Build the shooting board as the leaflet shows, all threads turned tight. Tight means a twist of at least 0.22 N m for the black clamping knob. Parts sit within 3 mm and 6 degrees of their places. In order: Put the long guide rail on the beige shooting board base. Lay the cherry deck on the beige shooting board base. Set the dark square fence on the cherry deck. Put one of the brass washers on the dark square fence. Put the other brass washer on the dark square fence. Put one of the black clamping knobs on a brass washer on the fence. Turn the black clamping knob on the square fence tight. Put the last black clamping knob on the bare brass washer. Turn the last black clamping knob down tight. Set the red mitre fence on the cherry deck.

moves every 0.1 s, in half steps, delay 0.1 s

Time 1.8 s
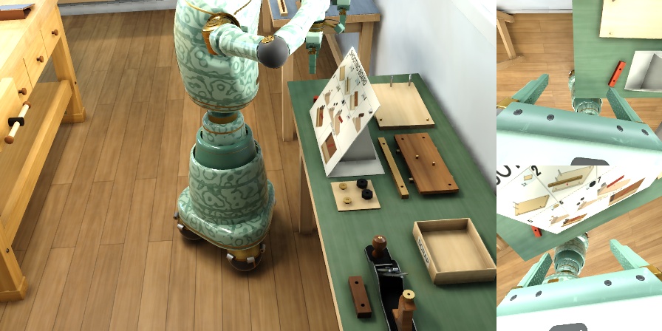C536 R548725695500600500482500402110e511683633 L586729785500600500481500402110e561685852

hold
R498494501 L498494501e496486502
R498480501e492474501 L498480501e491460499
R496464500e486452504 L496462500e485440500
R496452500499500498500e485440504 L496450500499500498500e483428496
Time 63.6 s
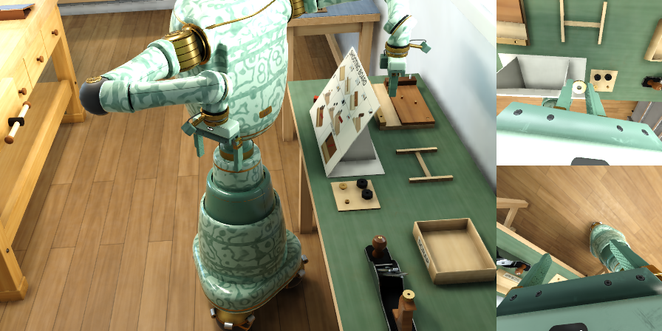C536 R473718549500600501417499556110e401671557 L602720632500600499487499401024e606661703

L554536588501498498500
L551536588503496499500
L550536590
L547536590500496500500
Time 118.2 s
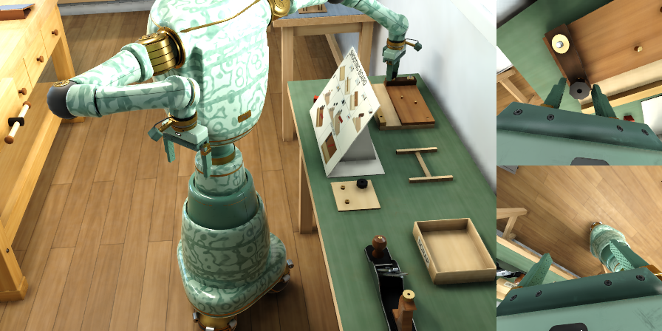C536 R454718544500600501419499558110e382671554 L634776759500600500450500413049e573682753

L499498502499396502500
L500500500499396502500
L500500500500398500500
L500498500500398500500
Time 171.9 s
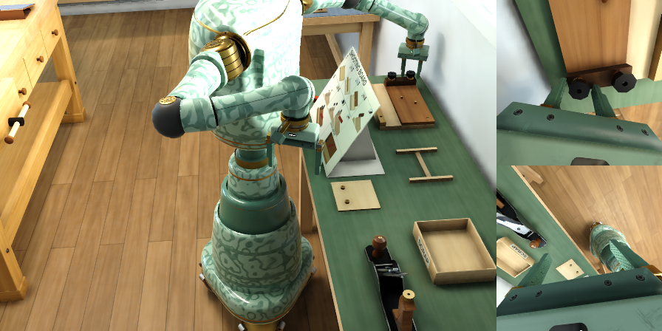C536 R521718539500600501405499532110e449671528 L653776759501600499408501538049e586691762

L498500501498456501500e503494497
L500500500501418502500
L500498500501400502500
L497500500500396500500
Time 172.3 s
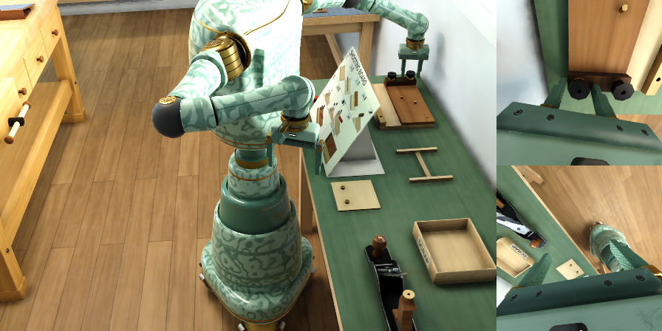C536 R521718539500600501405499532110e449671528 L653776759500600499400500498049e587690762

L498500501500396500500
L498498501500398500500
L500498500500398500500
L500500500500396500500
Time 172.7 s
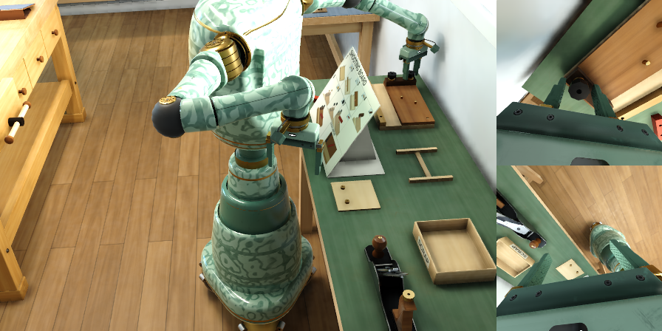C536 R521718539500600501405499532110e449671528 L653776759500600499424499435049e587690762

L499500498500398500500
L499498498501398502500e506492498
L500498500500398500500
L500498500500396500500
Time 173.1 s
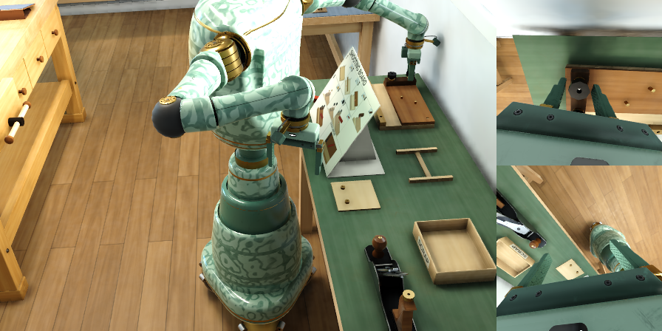C536 R521718539500600501405499532110e449671528 L652776759500600500493500400049e587689762

L498500501500396500500
L500500500500398500500
L500500500500398500500
L499500498500398500500
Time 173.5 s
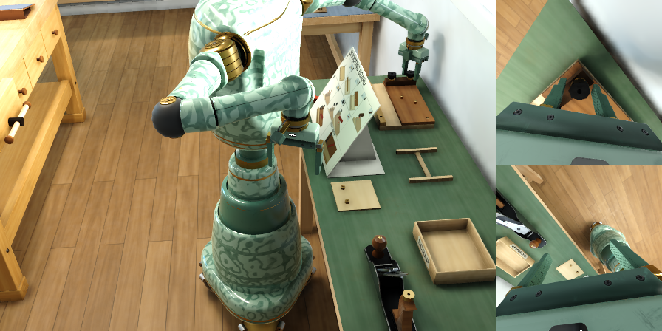C536 R521718539500600501405499532110e449671528 L653776759500600499573500431049e587689762

L500498500500396500500
L500498500500396500500
L500500500500398500500e503492497
L500500500500404500500
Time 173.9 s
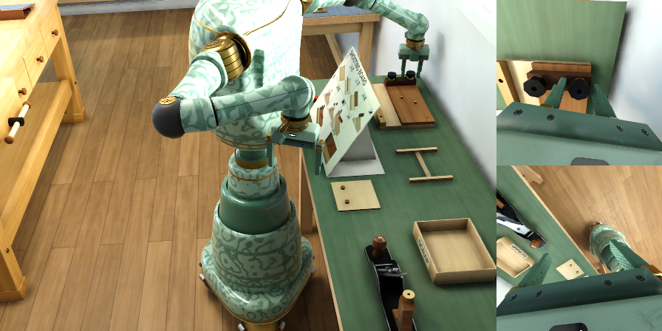C536 R521718539500600501405499532110e449671528 L653776759500600500600500493049e587689762

L500498500500440500500
L498498501500480500500
hold
L500500500500500500460
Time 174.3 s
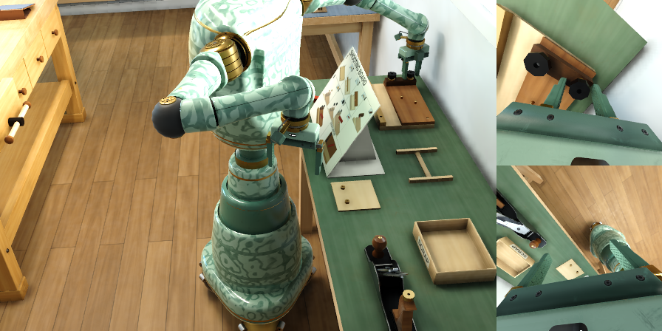C536 R521718539500600501405499532110e449671528 L653776759500600499592500538049e588688761

L499500498500500500460
L499500498500500500460
L500498500500500500490
L500498500500508500490
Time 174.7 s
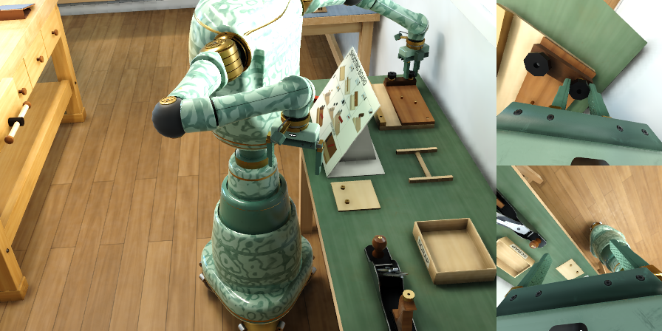C536 R521718539500600501405499532110e449671528 L653776759500600499592500538033e588688761

L500498500500544500490
L498498501500584500500
L498498501500600500500
L500498500499602498500
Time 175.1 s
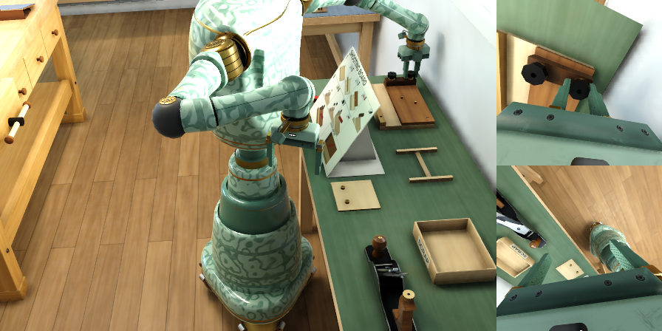C536 R521718539500600501405499532110e449671528 L653776759500600499600500506033e588688761

L500498500499604498500
L500498500499604498500
L500498500499602498500
L500498500500602500500
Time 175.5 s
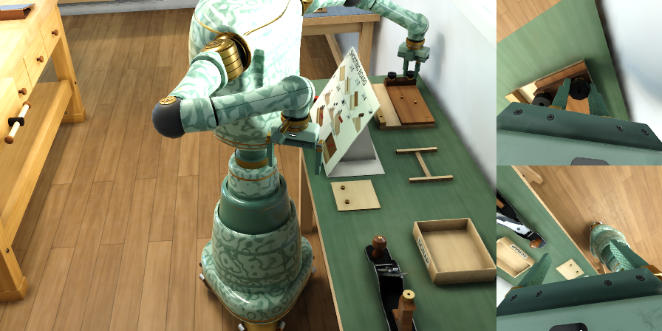C536 R521718539500600501405499532110e449671528 L653776759500600500568500427033e587689762

L500498500500604500500e502496499
L500498500498604501500
L500498500498604501500
L500498500498604501500
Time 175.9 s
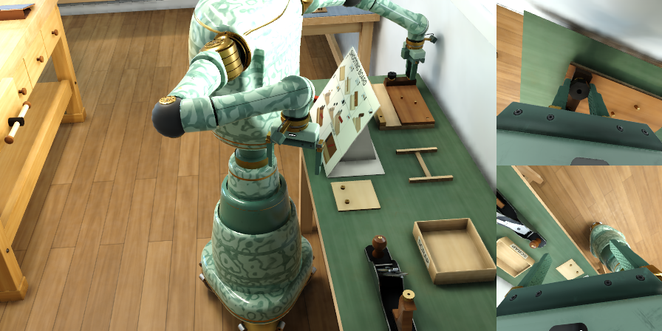C536 R521718539500600501405499532110e449670528 L653776759500600500507500400033e587689761

L500498500498602501500
L499498498498604501500
L499498498498604501500
L499498498498604501500
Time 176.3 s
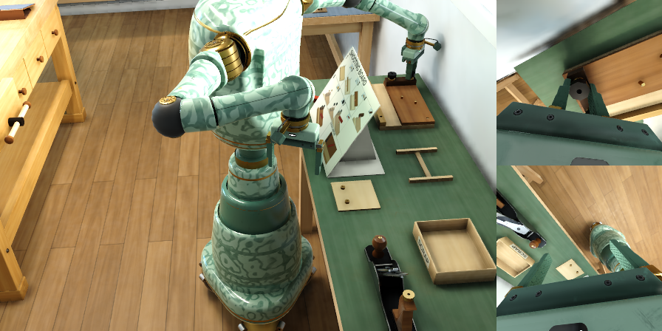C536 R521718539500600501405499532110e449671528 L653776759500600500427500432033e587690762

L499498498498604501500
L499498498498602501500
L499498498498604501500e502496499
L499496498498596501500
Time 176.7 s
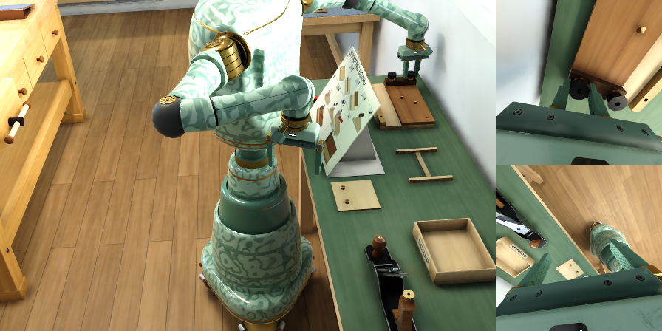C536 R521718539500600501405499532110e449671528 L653776759501600500400501504033e586690762

L499496498498560501500
hold
hold
hold
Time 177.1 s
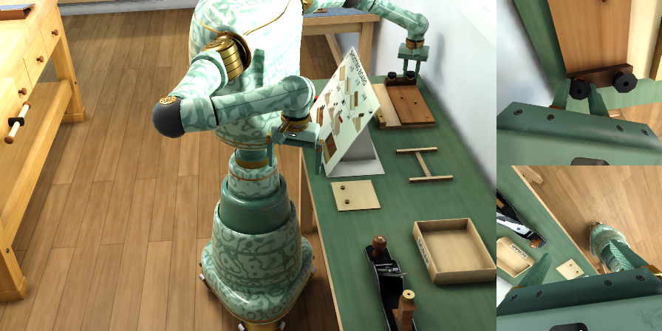C536 R521718539500600501405499532110e449671528 L653776759501600499408501539033e586690762

L499498498500500503516
hold
hold
hold
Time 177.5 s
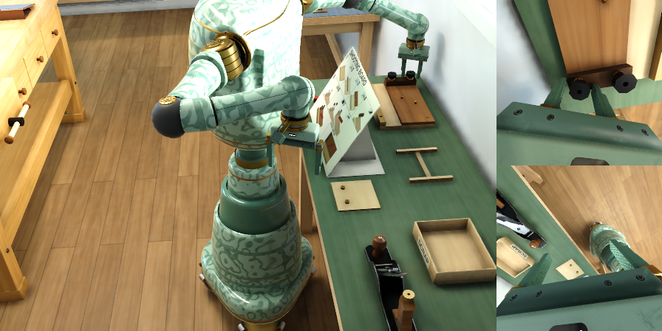C536 R521718539500600501405499532110e449671528 L653776758500600499408500539049e587691762

L497500503500476500500
L498500501500434500500
L498500501500406500500
L500500500500400500500
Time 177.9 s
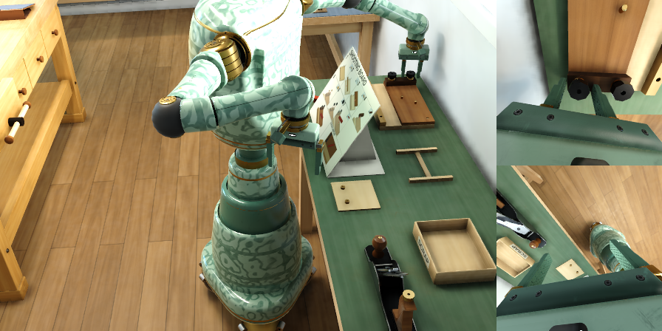C536 R521718539500600501405499532110e449671528 L653776759500600499400500498049e587690762

L498498501500398500500
L500498500500398500500
L500500500501398502500
L499500498501398502500
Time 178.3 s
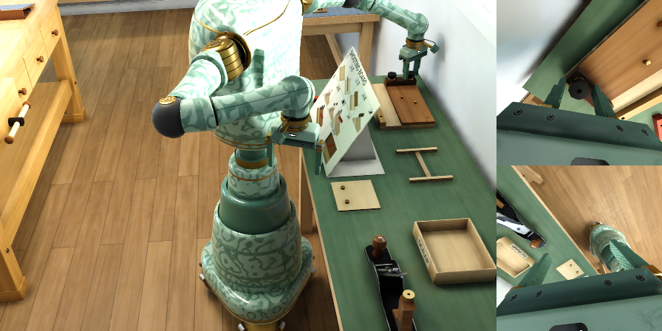C536 R521718539500600501405499532110e449671528 L653776759500600499424500435049e586690762

L500498500500396500500
L498498501500396500500e503490500
L498500501500398500500
L500498500500398500500
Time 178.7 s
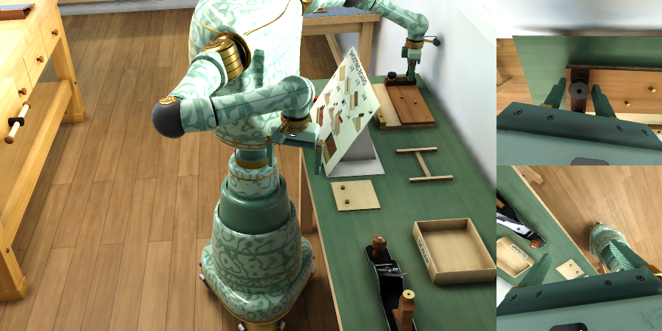C536 R521718539500600501405499532110e449671528 L653776759500600500492500400049e587689762

L500500500500398500500
L500500500500396500500
L499500498500396500500
L499498498500398500500
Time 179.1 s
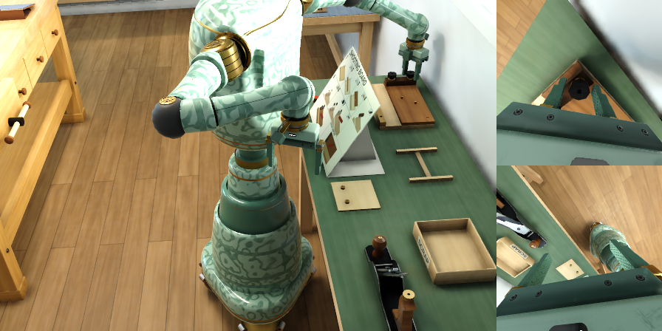C536 R521718539500600501405499532110e449671528 L653776759500600499572500431049e587689762

L500498500500398500500
L500498500500396500500
L500500500500396500500
L498500501500398500500e502490499
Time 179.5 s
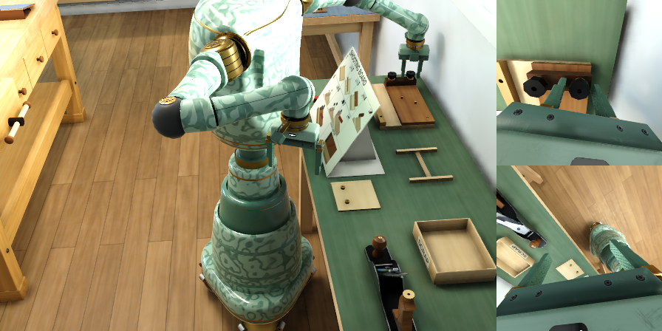C536 R521718539500600501405499532110e449671528 L653776759500600499600500502049e588689761

L498500501500422500500
L500498500500462500500
hold
hold
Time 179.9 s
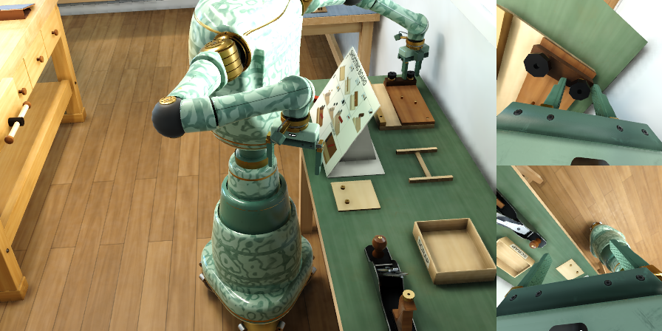C536 R521718539500600501405499532110e449671528 L653776759500600499593500538049e588688761

L498500501500502500460
L498500501500502500460
L500498500500500500460
hold
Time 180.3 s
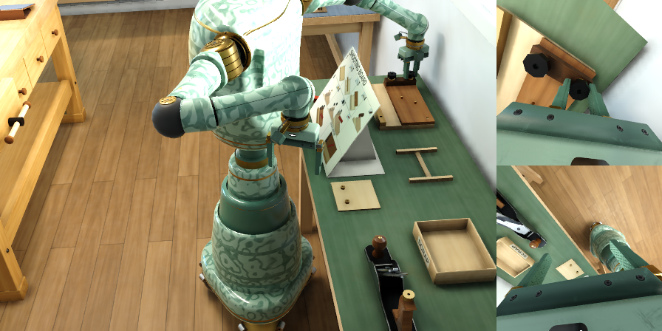C536 R521718539500600501405499532110e449671528 L653776759500600499593500537033e588688761

L500498500500524500500
L500498500500566500500
L500498500500592500500
L500498500500602500500
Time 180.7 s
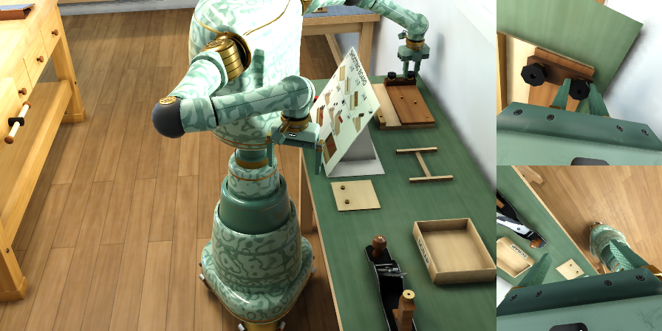C536 R521718539500600501405499532110e449671528 L653776759500600499600500506033e588688761

L500498500500602500500
L500498500499602498500
L500498500499604498500
L500498500499602498500
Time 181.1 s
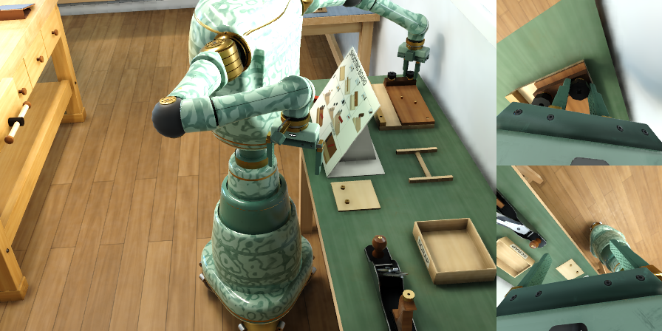C536 R521718539500600501405499532110e449671528 L653776759500600500568500427033e587689762

L500498500499602498500
L500498500499602498500
L500498500500602500500e500496500
L500498500498604501500
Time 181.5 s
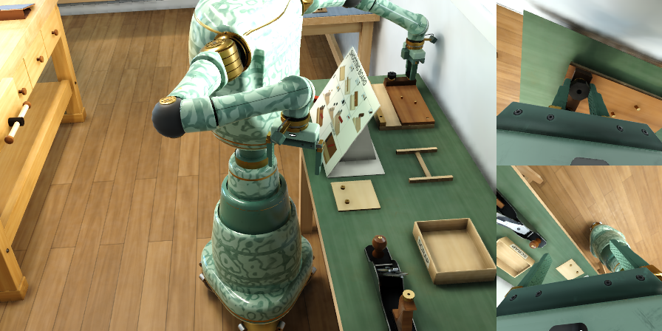C536 R521718539500600501405499532110e449671528 L653776759500600500507500400033e587690762

L500498500498602501500
L500498500498602501500
L500498500498604501500
L500496500498604501500
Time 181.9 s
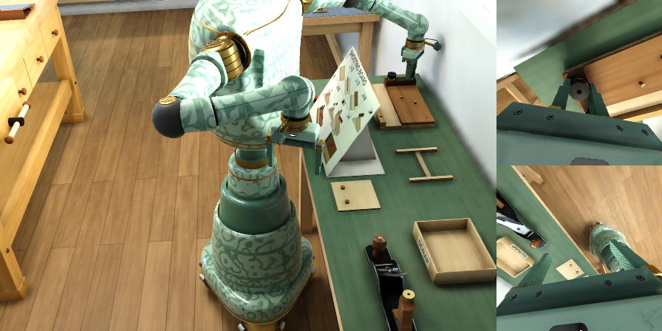C536 R521718539500600501405499532110e449671528 L653776759500600500427500432033e587690762

L500496500498602501500
L499496498498602501500
L497496500498602501500
L497496500498604501500e500496500
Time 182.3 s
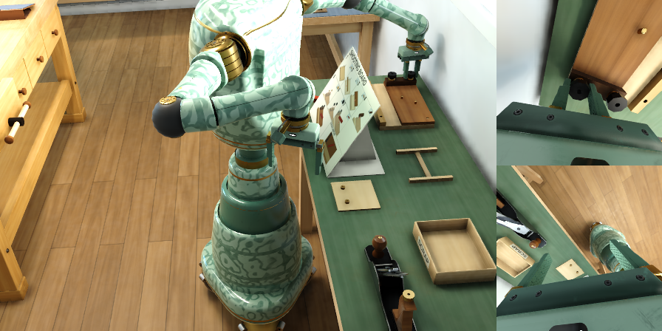C536 R521718539500600501405499532110e449671528 L653776759501600500400501493033e586691762

L497496500498580501500
L497496500498538501500
hold
hold
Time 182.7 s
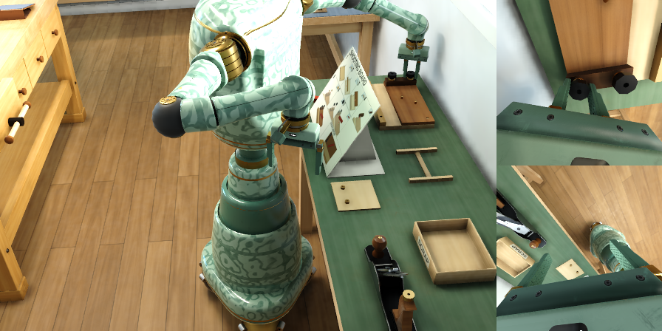C536 R521718539500600501405499532110e449671528 L653776759501600499408501538033e586691762

hold
hold
L497494500
L496494501
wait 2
L497492500
